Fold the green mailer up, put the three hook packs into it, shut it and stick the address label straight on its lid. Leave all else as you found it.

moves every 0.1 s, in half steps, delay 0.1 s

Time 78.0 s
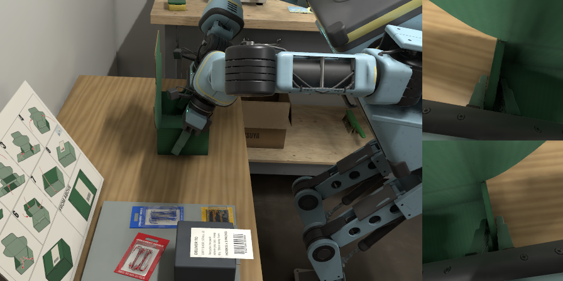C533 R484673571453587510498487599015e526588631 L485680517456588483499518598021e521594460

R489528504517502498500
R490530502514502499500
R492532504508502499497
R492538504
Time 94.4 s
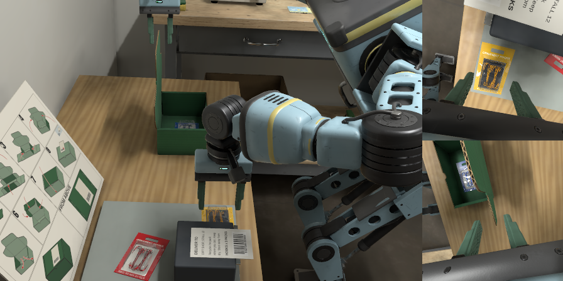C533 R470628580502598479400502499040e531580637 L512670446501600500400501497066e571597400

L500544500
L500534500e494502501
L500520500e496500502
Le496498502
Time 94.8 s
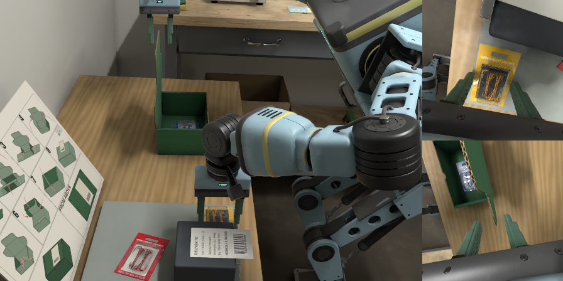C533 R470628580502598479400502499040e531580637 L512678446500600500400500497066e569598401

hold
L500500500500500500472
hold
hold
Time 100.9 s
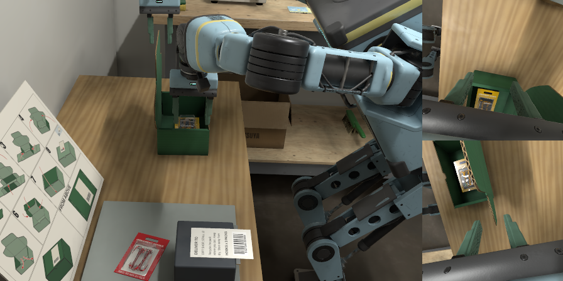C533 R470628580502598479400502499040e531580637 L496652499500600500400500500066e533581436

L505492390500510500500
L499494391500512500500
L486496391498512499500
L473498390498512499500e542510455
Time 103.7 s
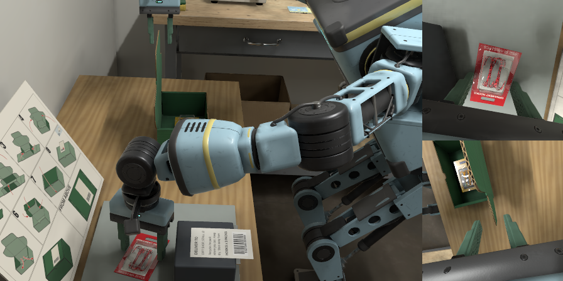C533 R470628580502598479400502499040e531580637 L474678422500600501405500531066e547601415

L500498500500500500472
hold
L500500500
hold
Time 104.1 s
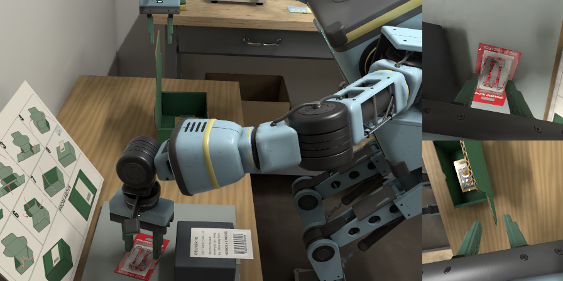C533 R470628580502598479400502499040e531580637 L474678422500600501405500531044e547601415

L500498500
L500488500
L500474500
L500446500
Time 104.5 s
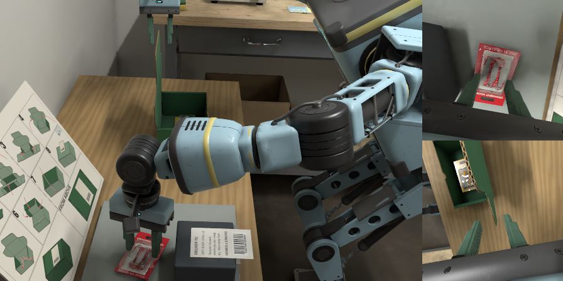C533 R470628580502598479400502499040e531580637 L474675422500600501405500531044e548600414

L500422500
L500408500e508458496
L502416501
L502448501
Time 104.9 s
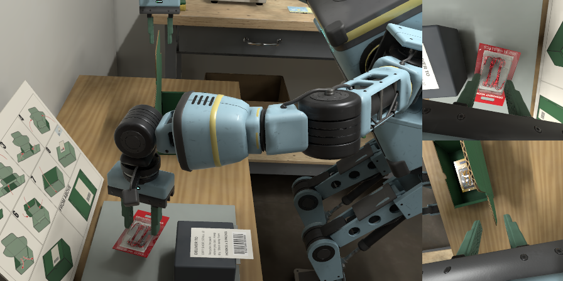C533 R470628580502598479400502499040e531579637 L474657422500600500405499531044e550592413

hold
L498498499
hold
hold
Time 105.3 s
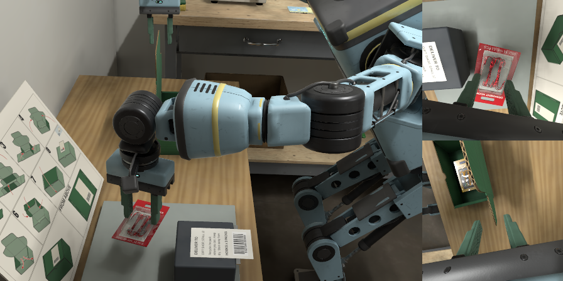C533 R470628580502598479400502499040e531580637 L474655422500600500405500531044e550591413

L513478529500494500500
L526458557500488500500
L535466580500486500500
L541488595500486500500
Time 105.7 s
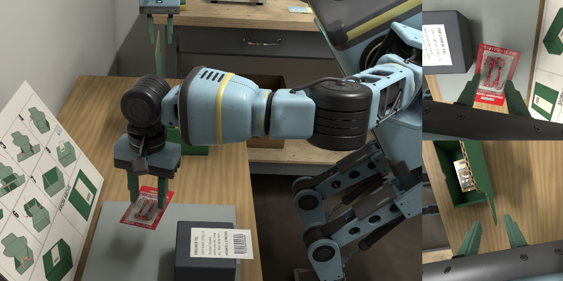C533 R470628580502598479400502499040e531580637 L478649433500600500403500524044e552589412

L543500602500488500500e502488501
L545502604501488498500e498484506
L545502604501488498500
L543500605501488498500
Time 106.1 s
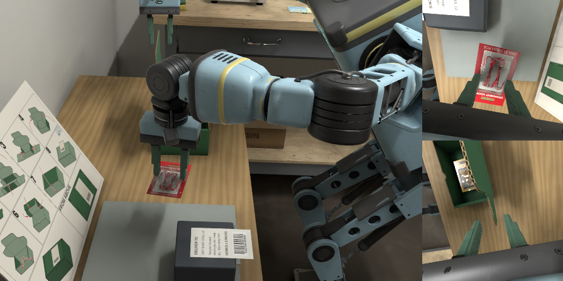C533 R470628580502598479400502499040e531580637 L488649455500600500401500515044e552586413

L543502602501488498500
L541502601502488501500e472488528
L535504606502486501500e464484538
L525504608500486500500e455484549
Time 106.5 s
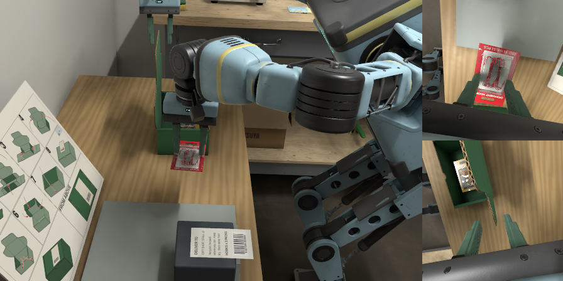C533 R470628580502598479400502499040e531580637 L497650477499600500400499506044e546583419

L505506610501488498500e444482568
L491506612501490498500
L484504611
L487504611502496501500
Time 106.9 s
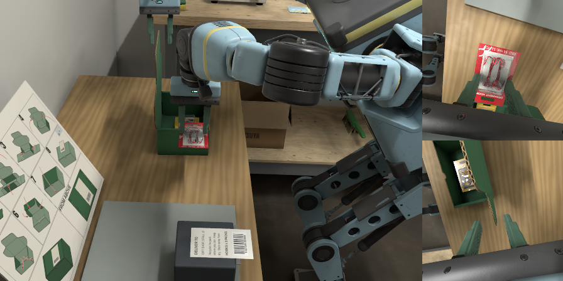C533 R470628580502598479400502499040e531580637 L496651500501600499400501499044e534581435

L489504612
L490504613e458500595
L490502610e466498599
L491504612e472502601
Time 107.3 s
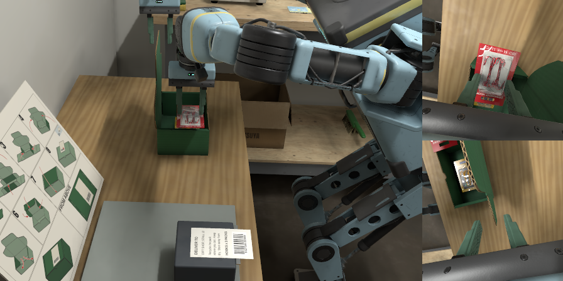C533 R470628580502598479400502499040e531580637 L494652525500600500400500497044e525581456

L492518605e476516599
L492534595e482526589
L495570563e486540561
L496590527
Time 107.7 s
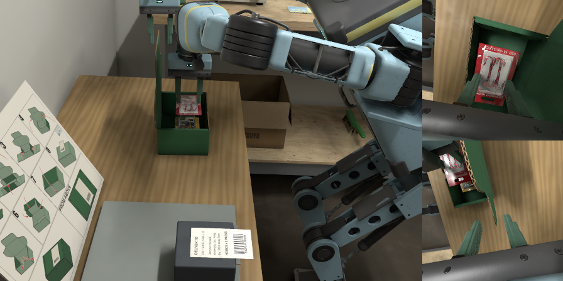C533 R470628580502598479400502499040e531580637 L493660544501600500400501498044e520586474

L496576505
L501550498
L500520497
hold
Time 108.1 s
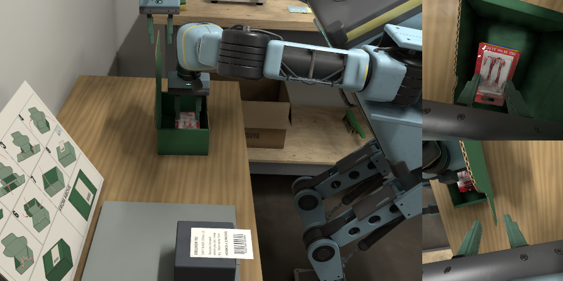C533 R470628580502598479400502499040e531580637 L493671544500600500400500497044e519593476

hold
hold
L500500500500500500513
hold
hold
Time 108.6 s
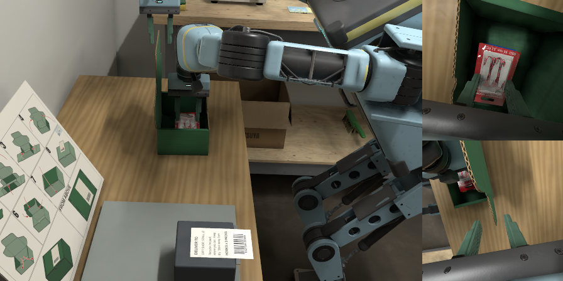C533 R470628580502598479400502499040e531580637 L493671544500600500400500497057e519593476

hold
L500478500
L500442500
L500414497
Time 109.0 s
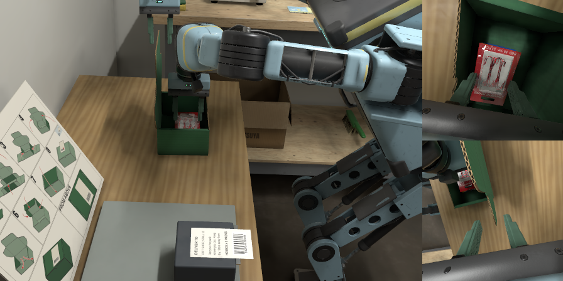C533 R470628580502598479400502499040e531580637 L493668544500600500400500497057e520590475

L502406491
L506412471
L509430445
L510442425e521458430
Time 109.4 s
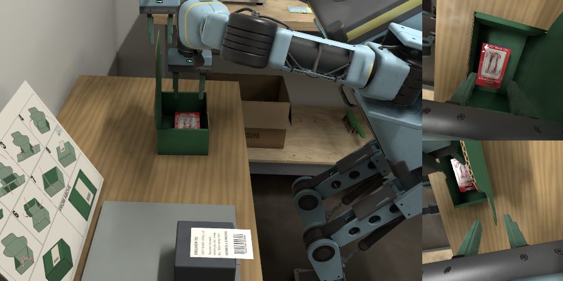C533 R470628580502598479400502499040e531580637 L493649540500600500400500498057e522580467

L510450418e526464423
L511452416498500499483
R499500502500498500500 L509452417
R497502500 L492454421503500497500
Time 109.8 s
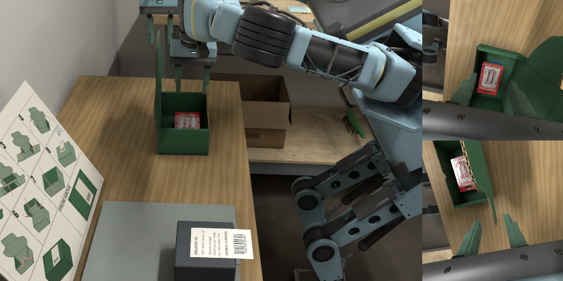C533 R470628580502598479400502499040e531580637 L495638522500600500400500497049e528574451

R497504500500498497500 L466462431507500498500
R497504500 L439470445511500496500
R496504502 L422480462512500495500
L418492480514500496500
